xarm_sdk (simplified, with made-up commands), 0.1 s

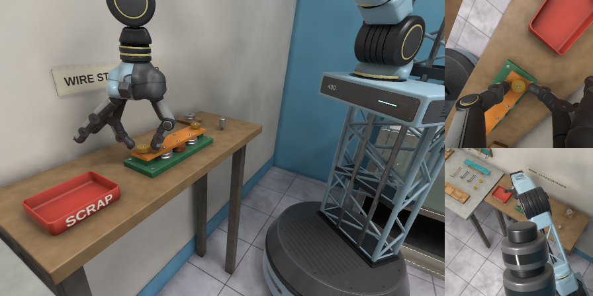R 790 48 74, 3 -1 -100, 95 -30 4, 35, tips 0 -31 176, 30 124 157, 0 28 178, -30 122 160. Camera 785 585 307, -31 -85 -43, -95 32 4
arm.set_servo_cartesian([789.8, 48.0, 73.8, 178.0, 0.1, 72.6])
arm.set_gripper_position(198)
arm.move_thumb(0.0, -30.7, 175.8)
arm.move_index(30.3, 124.4, 157.0)
arm.move_middle(0.0, 28.1, 177.9)
arm.move_ring(-30.3, 121.9, 159.5)

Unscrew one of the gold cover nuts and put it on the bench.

arm.set_servo_cartesian([789.8, 48.1, 73.6, 177.9, 0.2, 48.6])
arm.set_gripper_position(196)
arm.move_thumb(0.0, -30.8, 175.9)
arm.move_index(30.3, 124.4, 156.9)
arm.move_middle(0.0, 27.7, 177.8)
arm.move_ring(-30.3, 125.4, 156.1)
